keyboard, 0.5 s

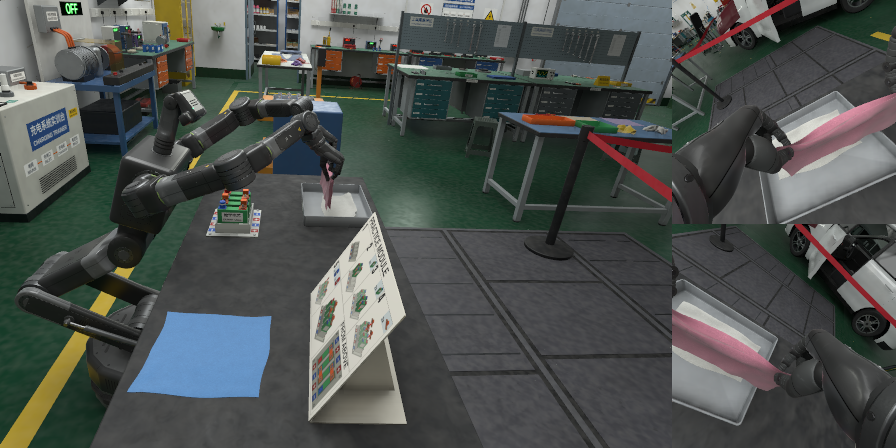R 21 521 1442, -1 100 8, 100 0 9, 0, tips 15 37 124, 17 52 123, 7 45 62, -10 43 56, -22 42 51. L 2 521 1638, 2 97 -23, -100 0 -8, 0, tips 16 -39 123, 17 -53 123, 7 -45 63, -10 -43 56, -22 -42 51. Base. Camera 1513, 3 44 90, 100 -8 0

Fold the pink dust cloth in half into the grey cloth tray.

B 1 49 0.2
